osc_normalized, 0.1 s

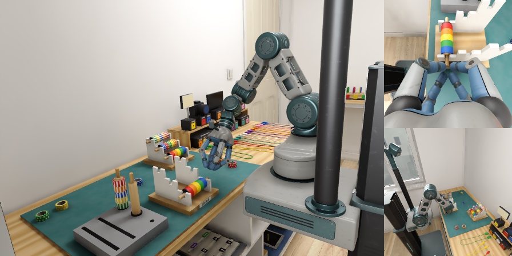R 373 21 884, 3 62 -78, 72 -56 -42, 14, tips 0 -18 155, 19 0 156, 0 15 154, -14 0 154. Base. Camera -181 799 1294, 61 -75 -26, -78 -62 -7

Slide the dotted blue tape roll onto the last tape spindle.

[0.045, 0.018, 0.084, -0.106, -0.018, 0.037, 0.70, 0.000, 0.000, 0.000, 0.006, 0.000, 0.003, 0.000, 0.006, 0.005, -0.007, 0.000, 0.005, 0.000, 0.000, 0.000]
